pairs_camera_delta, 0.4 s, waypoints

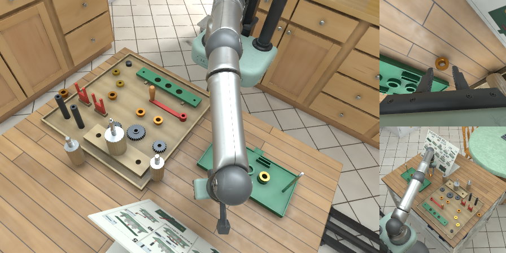R 52 175 712, -14 26 95, -99 5 -16, 40. Base. Camera 718, 10 -58 -81

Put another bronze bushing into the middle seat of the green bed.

position x=-3 y=+15 z=+21 rotation rx=+0.0 ry=+0.0 rz=-0.2 | base forward=+0 left=+0 turn_left=+0.0
